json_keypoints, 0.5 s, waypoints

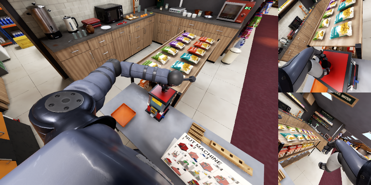R 460 -370 560, 51 24 -82, 75 34 57, 37, tips 15 20 124, 23 73 125, 6 73 126, -10 40 66, -21 39 60. L 541 184 332, 0 0 -100, -74 -67 0, 26, tips 15 -27 124, 24 -68 125, 6 -69 125, -10 -40 65, -21 -39 59. Base. Head 40 52. Camera 108 48 823, 47 40 -79, 65 -76 0
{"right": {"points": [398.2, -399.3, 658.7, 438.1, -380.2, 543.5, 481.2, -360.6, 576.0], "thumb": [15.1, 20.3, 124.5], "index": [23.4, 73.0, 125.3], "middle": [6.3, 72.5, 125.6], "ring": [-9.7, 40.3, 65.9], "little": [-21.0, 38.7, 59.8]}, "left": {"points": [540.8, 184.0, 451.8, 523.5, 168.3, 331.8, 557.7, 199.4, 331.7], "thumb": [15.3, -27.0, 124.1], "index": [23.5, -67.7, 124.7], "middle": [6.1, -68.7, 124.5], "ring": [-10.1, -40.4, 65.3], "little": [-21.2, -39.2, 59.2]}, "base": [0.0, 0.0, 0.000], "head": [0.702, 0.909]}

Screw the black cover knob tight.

{"right": {"points": [398.0, -398.9, 658.8, 437.9, -379.8, 543.6, 481.0, -360.2, 576.2], "thumb": [14.4, 20.0, 124.5], "middle": [6.3, 72.5, 125.7], "ring": [-9.7, 40.3, 65.4], "little": [-21.2, 39.1, 59.4]}, "left": {"points": [541.8, 184.4, 451.3, 527.4, 188.5, 331.4, 554.5, 181.2, 331.2], "thumb": [18.2, -57.1, 112.6], "index": [21.6, -51.7, 120.5], "middle": [5.3, -55.0, 119.9], "ring": [-9.9, -40.2, 59.3], "little": [-20.3, -39.1, 54.1]}}
